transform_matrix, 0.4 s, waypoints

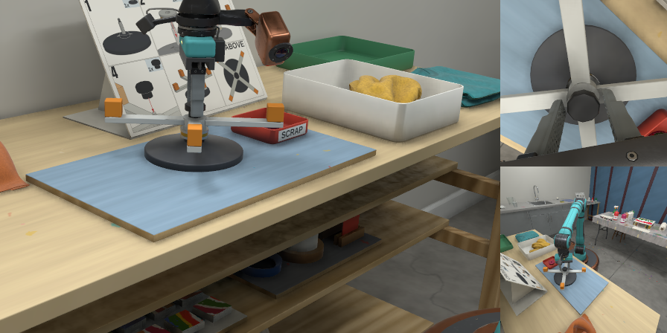R 700 0 101, 0 0 -100, 30 -95 0, 45. Camera 456 1260 466, 11 -93 -34, -99 -13 5
matrix: 0.953 0.304 0.001 0.700 0.304 -0.953 -0.001 0.000 0.000 0.001 -1.000 0.101; gripper: 0.045

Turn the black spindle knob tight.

matrix: 0.955 0.295 0.001 0.700 0.295 -0.955 0.001 0.000 0.001 0.000 -1.000 0.107
